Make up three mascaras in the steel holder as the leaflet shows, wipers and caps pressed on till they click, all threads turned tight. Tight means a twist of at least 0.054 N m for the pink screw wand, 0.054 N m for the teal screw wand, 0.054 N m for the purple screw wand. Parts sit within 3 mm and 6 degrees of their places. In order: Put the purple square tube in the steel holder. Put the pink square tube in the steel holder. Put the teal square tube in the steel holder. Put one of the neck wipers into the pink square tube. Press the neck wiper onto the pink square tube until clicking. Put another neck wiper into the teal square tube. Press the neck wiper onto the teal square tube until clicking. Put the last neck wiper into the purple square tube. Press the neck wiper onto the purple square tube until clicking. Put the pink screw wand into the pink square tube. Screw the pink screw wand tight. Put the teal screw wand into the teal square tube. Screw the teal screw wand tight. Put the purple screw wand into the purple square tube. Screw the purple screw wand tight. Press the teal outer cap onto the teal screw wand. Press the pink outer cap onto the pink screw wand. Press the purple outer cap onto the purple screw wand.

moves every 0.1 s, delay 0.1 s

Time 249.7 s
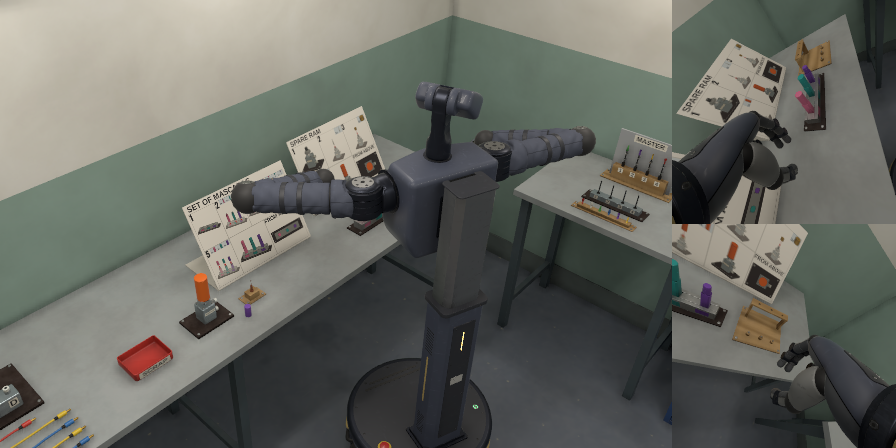C537 R608835774501600500455500590034t515523624i523571626m506571625r490540566l479539560e690767718 L493839720502600503476503403033t515477624i524429626m506429625r490460563l478461557e431772644

L457501448r500500502l501500502
L458500449499500500500r500500502
L458500449
L457500449499500501500r500500501
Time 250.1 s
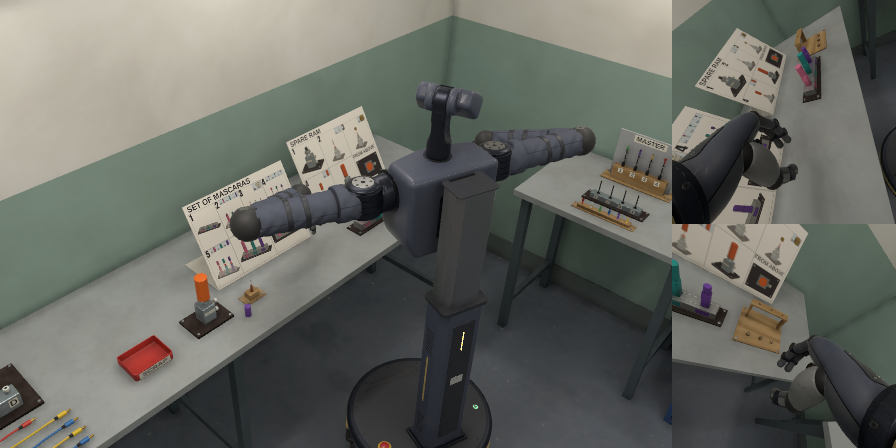C537 R608835774501600500455500590034t515523624i523571626m506571625r490540566l479539560e690767718 L473839695502600502476503403033t515477624i524429626m506429625r490460565l479461559e439768599

L457501449e540498435
L457503449e541499445
L458505449e539500456
L458507450499501500500e535501466
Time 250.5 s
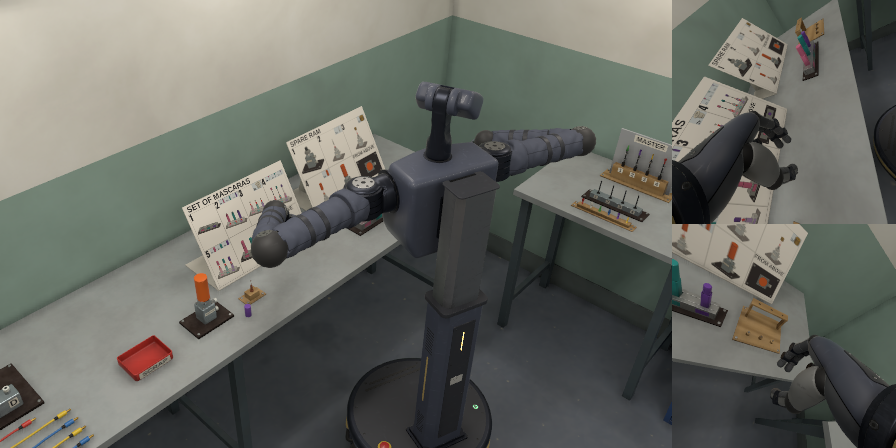C537 R608835774501600500455500590034t515523624i523571626m506571625r490540566l479539560e690767718 L455840673501600502476502403033t515477624i524429626m506429625r490460566l479461559e457768575

L458512450e530504474
L458515451499500501500e524507482
L459520451e518510488
L461524453e511510493
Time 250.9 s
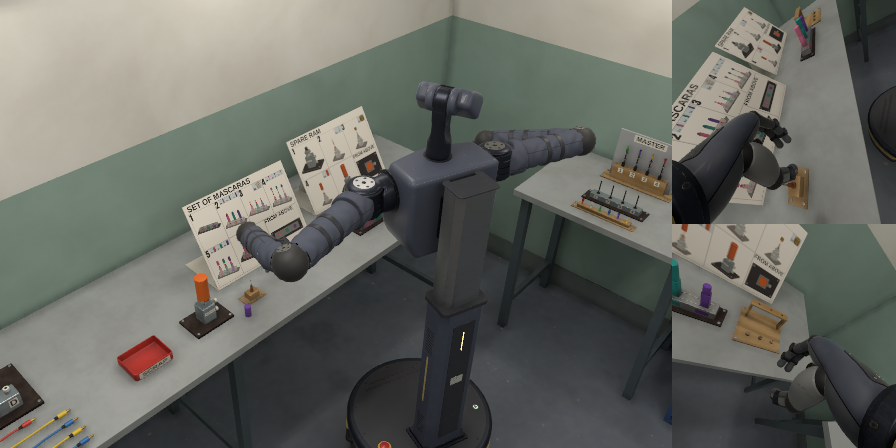C537 R608835774501600500455500590034t515523624i523571626m506571625r490540566l479539560e690767718 L438846652501600501477501403033t515477624i524429626m506429625r490460566l479461559e468771566

L465528458e504511498
L470529464e499513502
L479527475e496511504
L488524485498501501500e496509504
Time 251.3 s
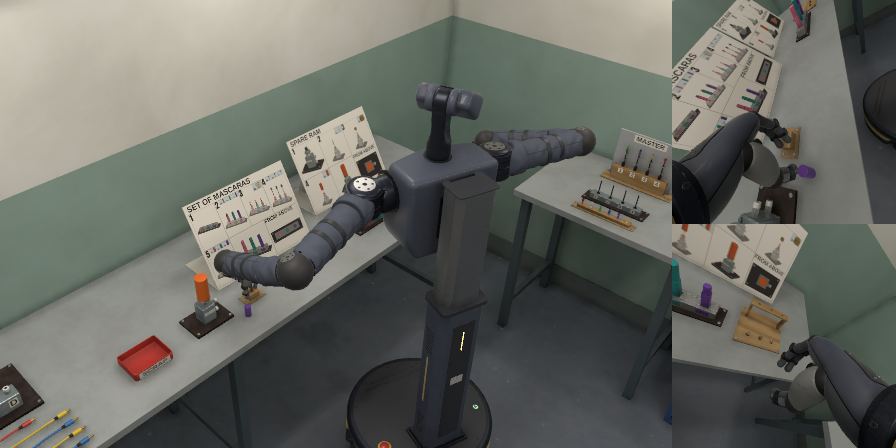C537 R608834774501600500455500590034t515523624i523571626m506571625r490540566l479539560e690767718 L425858636501600501476502403033t515477624i524429626m506429625r490460566l479461559e468776566

L494514493e497506503
L498504498e499502501
L500500500e500500500
Le500500500
